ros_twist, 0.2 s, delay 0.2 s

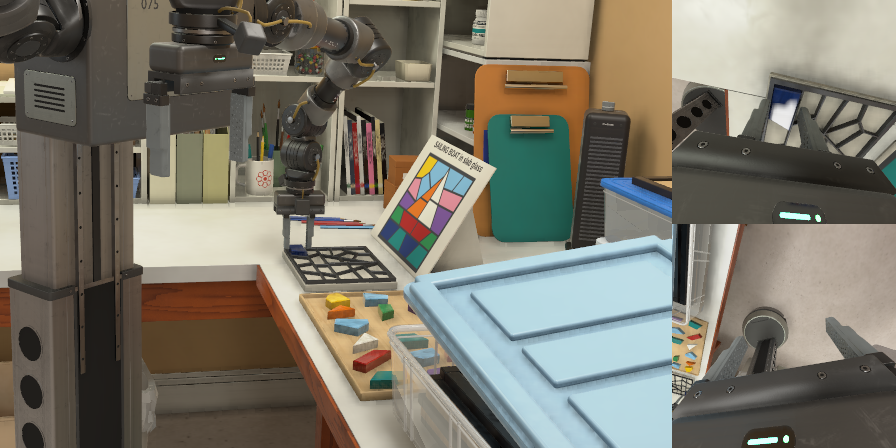R 512 -348 468, 0 0 -100, 0 -100 0, 110. L -112 635 47, 1 -1 -100, 65 76 0, 40. Base. Camera 1233 -1108 673, -56 79 -25, 81 59 5

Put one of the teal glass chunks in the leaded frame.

right_twist: {linear: {x: 0.000, y: 0.000, z: 0.000}, angular: {x: 0.00, y: 0.00, z: 0.00}}
right_gripper: {position: 0.110}
left_twist: {linear: {x: 0.151, y: -0.087, z: 0.027}, angular: {x: 0.01, y: 0.00, z: -0.45}}
left_gripper: {position: 0.048}
cmd_vel: {linear: {x: 0.000, y: 0.000}, angular: {z: 0.00}}
